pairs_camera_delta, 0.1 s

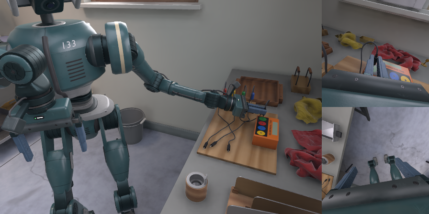R -242 100 507, 4 85 52, -97 15 -17, 110. L 421 15 905, 97 22 -11, -21 53 -82, 10. Base. Camera 598, -4 -85 -52

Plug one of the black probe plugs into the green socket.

R: position x=+0 y=+0 z=+0 | L: position x=+0 y=+5 z=+3 rotation rx=-0.4 ry=-0.3 rz=+0.5 grip=-10 | base forward=+0 left=+0 turn_left=+0.0
